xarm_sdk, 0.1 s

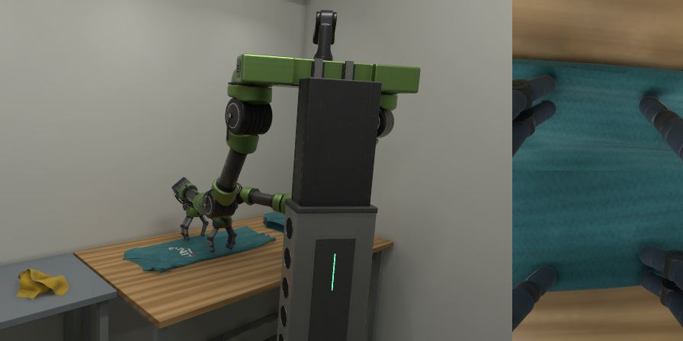R 439 237 836, 0 0 -100, 49 -87 0, 70, tips 0 -44 145, 12 43 146, -12 43 147. L 610 334 836, 0 0 -100, 49 -87 0, 69, tips 0 44 145, 12 -43 146, -12 -43 147. Base. Camera -1275 509 1449, 96 -23 -16, -22 -97 5
right.set_servo_cartesian([438.7, 237.2, 835.9, -179.9, 0.0, 29.4])
right.set_gripper_position(470)
right.move_thumb(0.0, -44.2, 145.4)
right.move_index(11.5, 42.6, 146.4)
right.move_middle(-11.5, 42.7, 146.7)
left.set_servo_cartesian([609.9, 334.2, 835.7, -179.9, 0.1, 29.5])
left.set_gripper_position(468)
left.move_thumb(0.0, 43.9, 145.3)
left.move_index(11.5, -42.5, 146.3)
left.move_middle(-11.5, -42.6, 146.6)
base.move(0.0, 0.0, 0.0)

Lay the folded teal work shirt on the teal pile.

right.set_servo_cartesian([437.6, 237.8, 823.5, -179.9, -0.1, 29.4])
right.set_gripper_position(472)
right.move_thumb(0.0, -44.0, 145.0)
right.move_index(11.5, 43.0, 146.4)
right.move_middle(-11.5, 43.1, 146.7)
left.set_servo_cartesian([609.0, 334.2, 823.6, -179.9, 0.1, 29.5])
left.set_gripper_position(470)
left.move_thumb(0.0, 44.2, 145.3)
left.move_index(11.5, -42.9, 146.4)
left.move_middle(-11.5, -43.0, 146.7)
